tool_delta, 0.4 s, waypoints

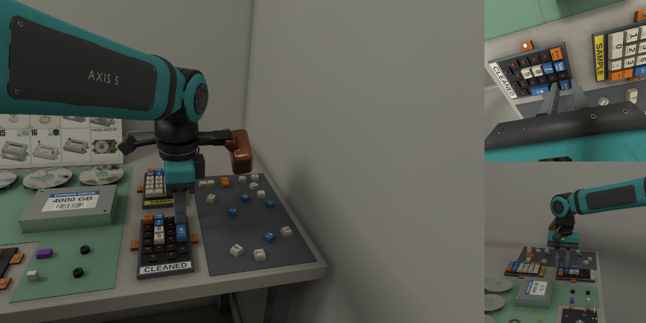R -94 349 471, 0 100 0, -24 0 97, 24. Camera 379, 3 45 89, 100 -7 0

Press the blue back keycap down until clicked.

R500515487500500500500
